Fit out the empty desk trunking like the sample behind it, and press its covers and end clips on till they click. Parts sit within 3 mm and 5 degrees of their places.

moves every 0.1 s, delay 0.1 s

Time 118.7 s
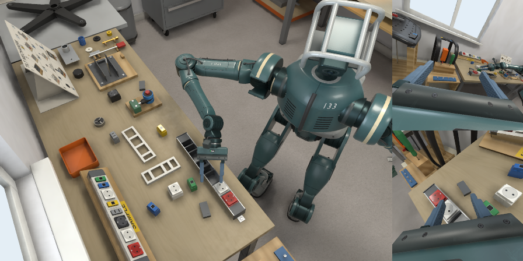C551 R511759400491561422401500512060e486717512 L658711342403507478477485596110e711762405

R488502503502519499500e497499487
R489501504502519499500
R489502504503519499500
R489503504503519499500
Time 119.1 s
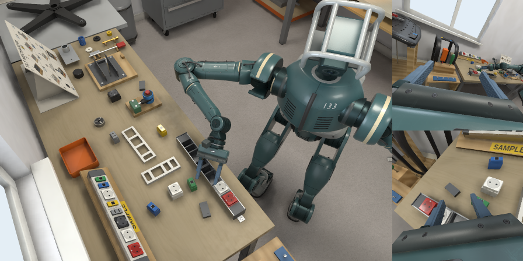C551 R506759401470564429408500539060e485717505 L658711342403507478477485596110e711762405

R489504504502519499500
R490504504502519499500
R490503504502519499500
R490504505502519499500
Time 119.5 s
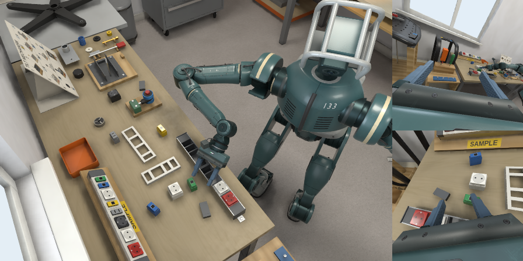C551 R501761403452566442423500564060e485718496 L658711342403507478477485596110e711762405

R490505505502519499500e500501480
R491505505502518499500e501500480
R491505505501518499500e502502481
R491508504501515498500
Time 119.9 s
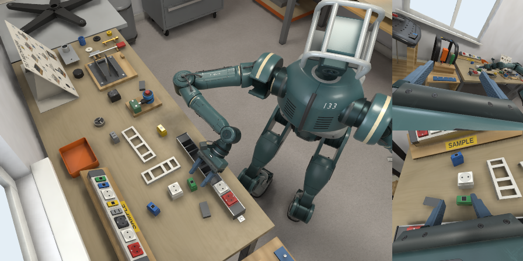C551 R497763405439568459444500583060e485719488 L658711342403507478477485596110e711762405

R491510502501511498500
R493509500500506499500
R496507499500503500500
R498504499
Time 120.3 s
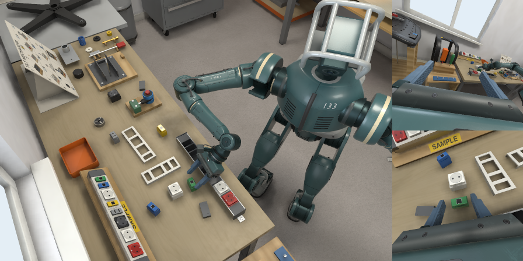C551 R493766406436570469456500590060e486721485 L658711342403507478477485596110e711762405

hold
hold
R498502500
R496504500500499500490
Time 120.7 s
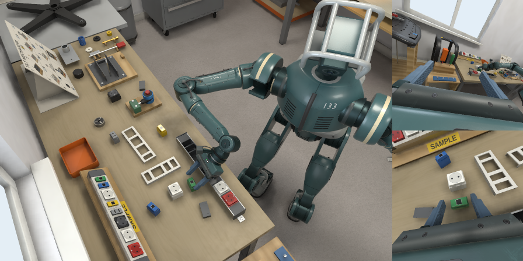C551 R492768405435570469457500590060e486721485 L658711342403507478477485596110e711762405

R496505500
R498505500500500500473
R499504500
hold
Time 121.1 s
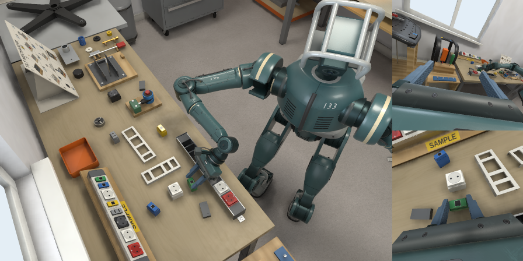C551 R492769405435570469457500590038e486722486 L658711342403507478477485596110e711762405

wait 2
R499500500500500500493
R499499500500500500504
R499494501500498500500
R500488503500496501500
R500485506500493500500
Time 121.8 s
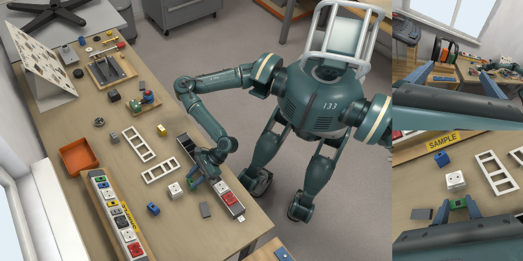C551 R491768406436569468455500589038e486721488 L658711342403507478477485596110e711762405

R500485509500489500500
R499486512500485500500
R499488515499483500500
R499489516499482500500
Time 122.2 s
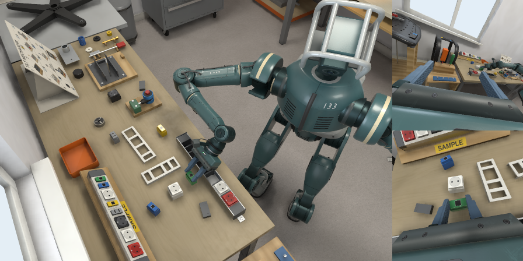C551 R491761410443569456439500579038e485718503 L658711342403507478477485596110e711762405

R499489516500481500500
R499490516500481500500
R499492517499481500500
R499494517499481500500
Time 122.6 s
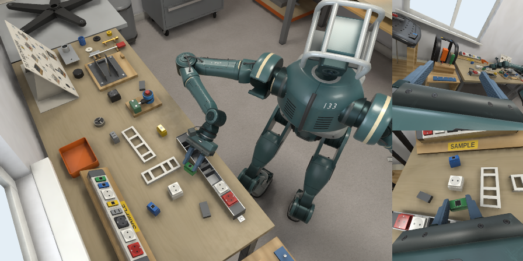C551 R490757417457569442419500559038e489715523 L658711342403507478477485596110e711762405

R499495517500481500500
R500496517500481500500
R499497518500481500500
R499497518500481500500
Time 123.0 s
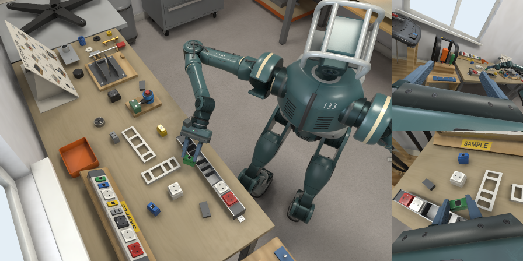C551 R490755425476569432406500534038e497713540 L658711342403507478477485596110e711762405

R500497518500481500500
R500497518500481501500e514500519
R500498518500481501500e512502515
R500500518500481500500e511503512
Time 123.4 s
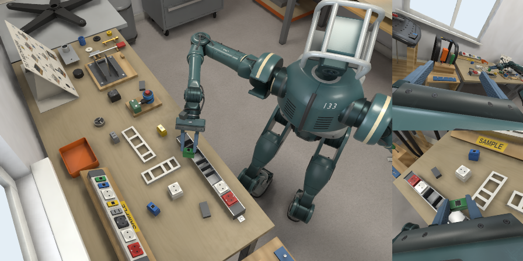C551 R489754433495569428400500506038e504713548 L658711342403507478477485596110e711762405

R500501519500480500500
R500503519500480501500
R501503519499481501500
R501504519500481500500
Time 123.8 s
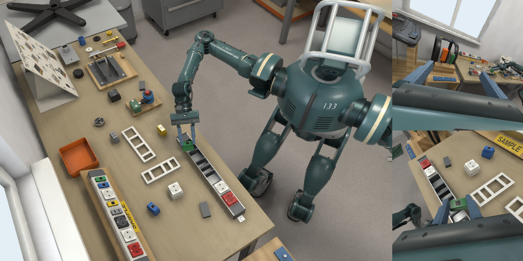C551 R489755442516570430403500477038e507714552 L658711342403507478477485596110e711762405

R500504519500481500500
R500505518500482500500
R500504515500485500500
R500503510500490501500
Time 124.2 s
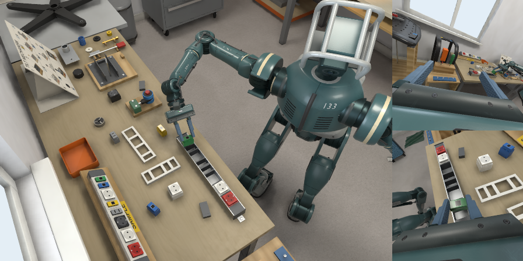C551 R489757450535569437412500452038e506714551 L658711342403507478477485596110e711762405

R500502506500494501500
R500501504500497500500
hold
hold
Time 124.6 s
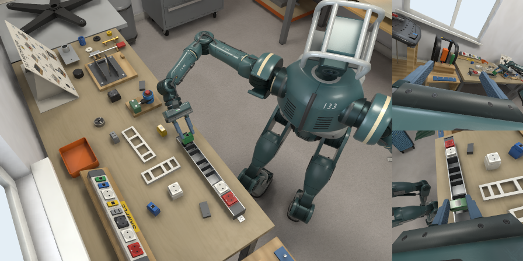C551 R489758452540569440417500445038e506714551 L658711342403507478477485596110e711762405

hold
R500502500
R499505500501500501500
R499509500
R499512500501501500500
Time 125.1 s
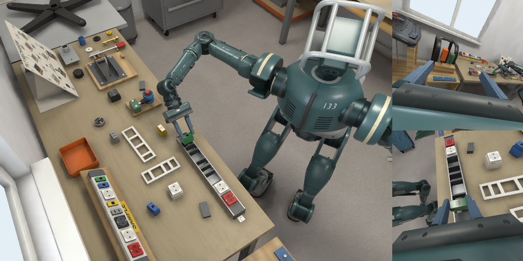C551 R489759452539570440417499445038e506714551 L658711342403507478477485596110e711762405

R499513500
R499514500
R500515500
R500516500
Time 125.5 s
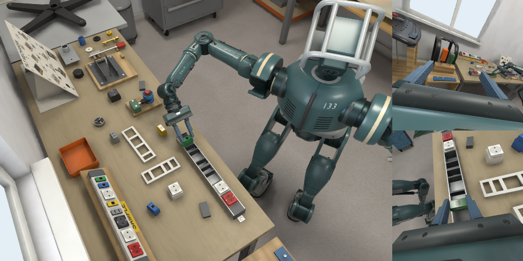C551 R488765452539570440416500446038e505714550 L658711342403507478477485596110e711762405

R500512500
R500508500
hold
R500502500
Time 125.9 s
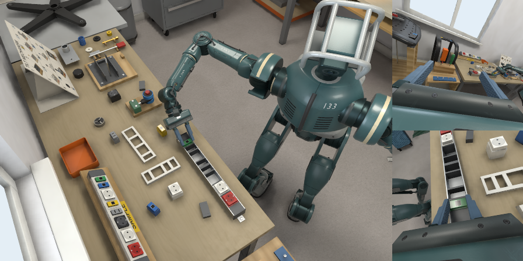C551 R488769452539570440416500446038e504714549 L658711342403507478477485596110e711762405

hold
hold
R500502500500500501511
hold
R500500500
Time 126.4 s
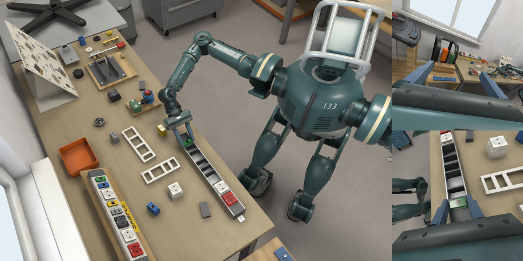C551 R488769452538570440416499446048e505714549 L658711342403507478477485596110e711762405

hold
R501500500
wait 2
R500499500
hold
R500499500
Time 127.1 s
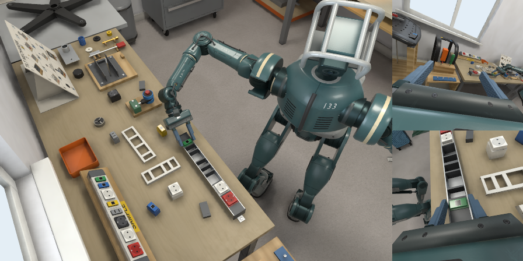C551 R488769452538570440416500446049e505714550 L658711342403507478477485596110e711762405

R500496500500500500504
R500492500
R499487500500502500508
R497483502500505499500
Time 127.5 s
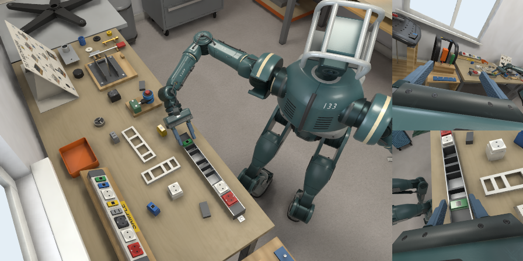C551 R488766452538571440415500447060e505714550 L658711342403507478477485596110e711762405

R494483504499509499500e511502510
R491487505499513499500e514504512
R489491506499516500500
R487494508498518500500
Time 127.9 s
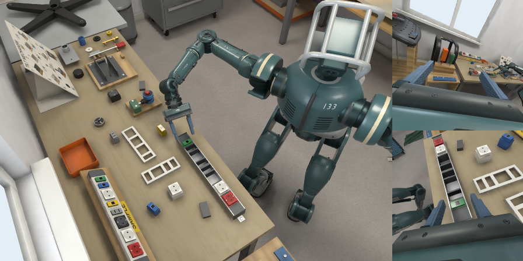C551 R484760454526569433407500463060e510714555 L658711342403507478477485596110e711762405

R487495509498519499500
R487496509499519499500
R487497508499518500500
R487497509498519500500
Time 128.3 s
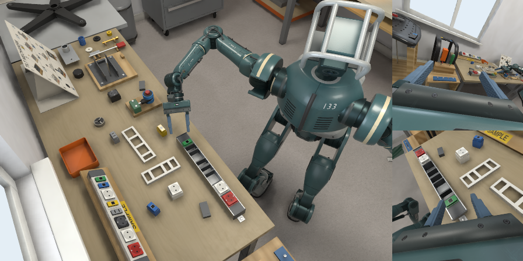C551 R478758458504567426400500494060e517713561 L658711342403507478477485596110e711762405

R487497509498519500500e515497510
R486498510498519500500e513496507
R486499510499519500500e513492508
R487500510499519500500
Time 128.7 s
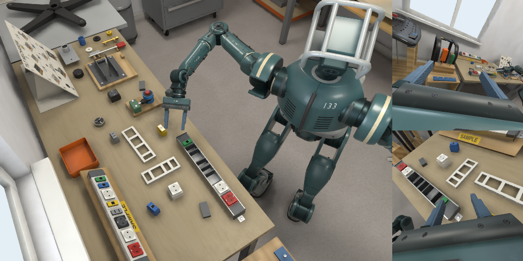C551 R473757462485566426402500520060e524710565 L658711342403507478477485596110e711762405

R487500510499519501500
R487502511499519501500
R487502511498518501500e505487501
R487502511498518500500e503495500
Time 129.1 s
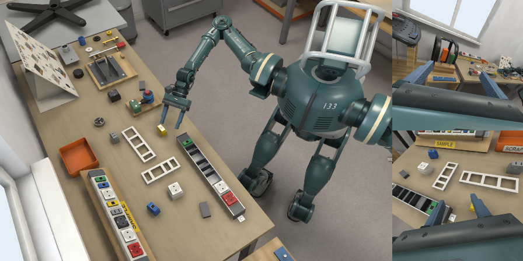C551 R467758466464564432411499546060e527704566 L658711342403507478477485596110e711762405

R488503511499519500500e502505501
R488504511499519501500e502516502
R487506511498518501500
R488509510499517501500
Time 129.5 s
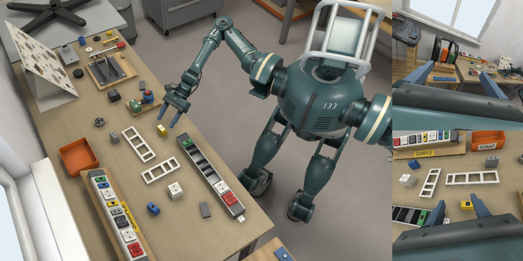C551 R461760471446562443428500569060e528709567 L658711342403507478477485596110e711762405

R490512507499513501500
R493515503499508500500
R495515501500504500500
R497512499
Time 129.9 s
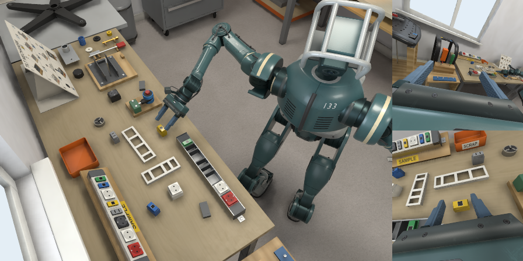C551 R458765473438561450438500578060e526715566 L658711342403507478477485596110e711762405

R498508499
hold
hold
hold
R499502500
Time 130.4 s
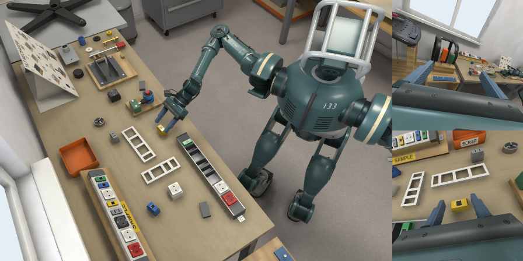C551 R457767472438561451438500578060e525716565 L658711342403507478477485596110e711762405

R498504499500500500490
R497505499
R498505499500500500477
R499504500
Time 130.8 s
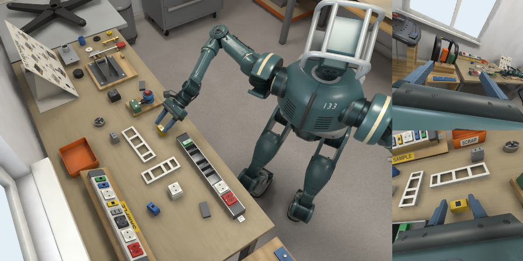C551 R456769472438561451438500578041e524717565 L658711342403507478477485596110e711762405

R500502500
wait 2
R500501500
R500499500
R501494499500498500500
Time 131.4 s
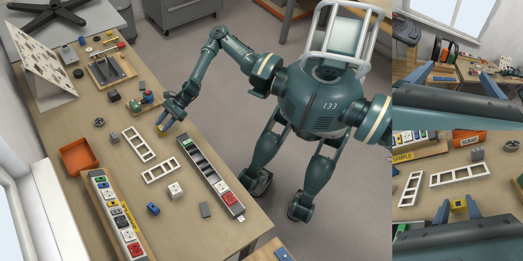C551 R456769472438561451438500578038e524717565 L658711342403507478477485596110e711762405

R503488496500496500500
R507483492500494500500
R510480488500491500500
R514479484500486500500
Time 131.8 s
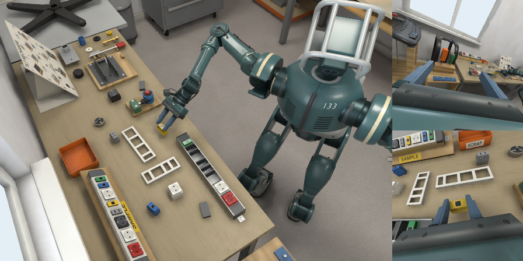C551 R459763469443561445431500572038e524712565 L658711342403507478477485596110e711762405

R517480480500483500500
R519483479500482500500
R520487479500482500500
R519492479499482501500
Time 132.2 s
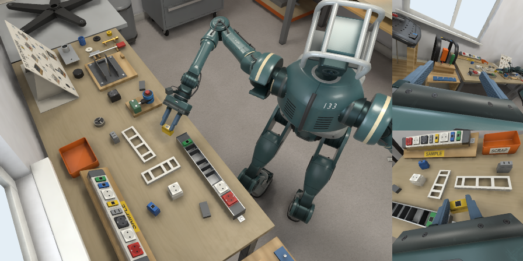C551 R468755460459561432414500552038e523704564 L658711342403507478477485596110e711762405

R519495479499482501500
R519496479500482500500
R520497479500482500500
R521497479500482500500
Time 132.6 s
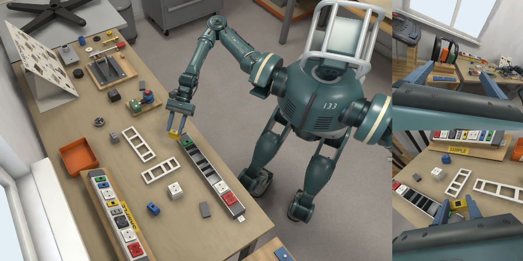C551 R476754451479561423404500527038e519703561 L658711342403507478477485596110e711762405

R521498481500482500500
R521499481500481500500
R521500480500481500500
R520501481500482500500
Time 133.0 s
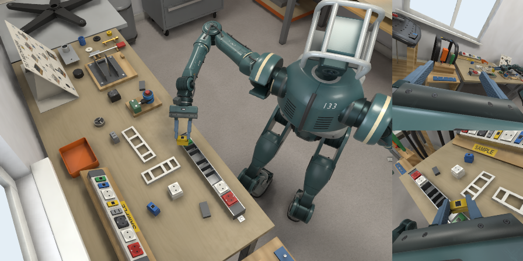C551 R486753443501561421400500499038e512708557 L658711342403507478477485596110e711762405

R521502481500482500500
R521503481500482500500
R520505482500482500500
R520506483500482500500
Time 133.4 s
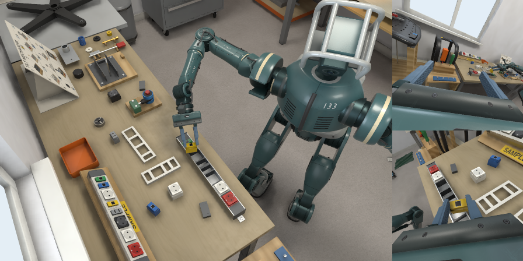C551 R496755434525561425405500468038e504711549 L658711342403507478477485596110e711762405

R520506483500482500500
R517506485500485500500
R514505487500487500500
R510504491500491500500
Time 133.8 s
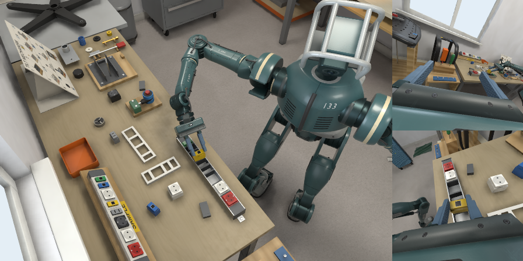C551 R503757429540561431414500450038e497713540 L658711342403507478477485596110e711762405

R506503495500495500500
R503501498500497500500
hold
hold
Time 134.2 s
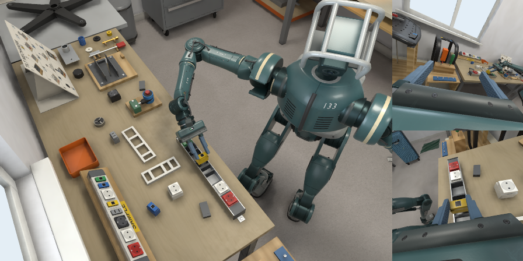C551 R505758427544561434417500445038e496714538 L658711342403507478477485596110e711762405

hold
R500502500
R500505500
R500509500500500499500
R500511500501500499500
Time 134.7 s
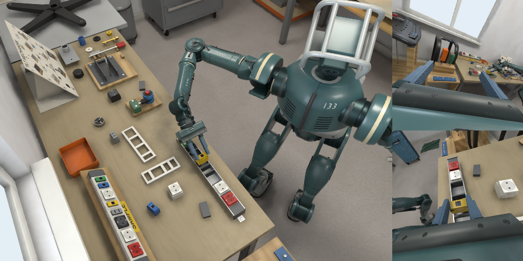C551 R505760427544561434417500445038e496714537 L658711342403507478477485596110e711762405

R500513500
R500513500
R500514500
R500515500
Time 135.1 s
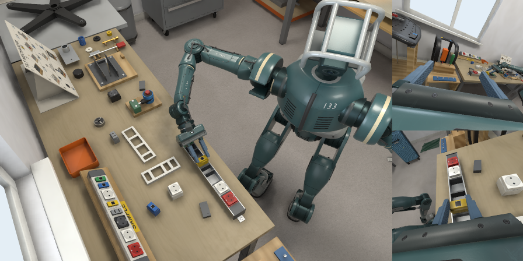C551 R505765427544561434417501445038e495714536 L658711342403507478477485596110e711762405

R500512500
R500508500
hold
hold
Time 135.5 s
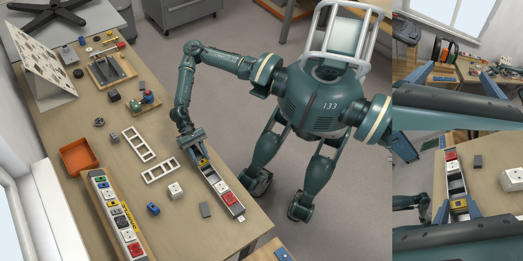C551 R505769427544561434417501445038e495715536 L658711342403507478477485596110e711762405

hold
R500502500500500500511
hold
R500500500
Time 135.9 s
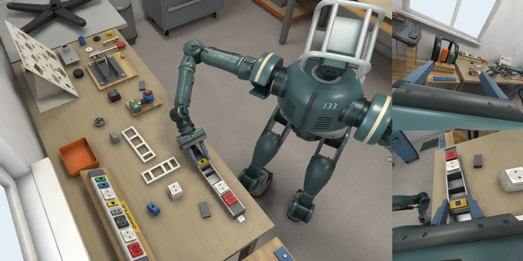C551 R505769427544561434417501445049e495715536 L658711342403507478477485596110e711762405

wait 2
R500499500
hold
R500499500
hold
R499499500
R499496499500500500504
